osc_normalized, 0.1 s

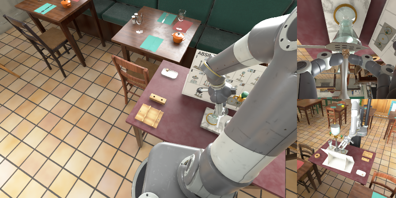R 417 -149 927, -9 -49 -86, 97 -25 4, 8, tips 0 -18 158, 30 104 172, 0 13 160, -30 104 172. Base. Camera 7 169 1586, 50 10 -86, 19 -98 0

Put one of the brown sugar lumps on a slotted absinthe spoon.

[0.000, 0.000, 0.000, 0.000, 0.000, 0.000, 1.00, 0.000, 0.000, 0.000, 0.000, 0.000, 0.000, 0.000, 0.000, 0.000, 0.000, 0.000, 0.000, 0.000, 0.000, 0.000]
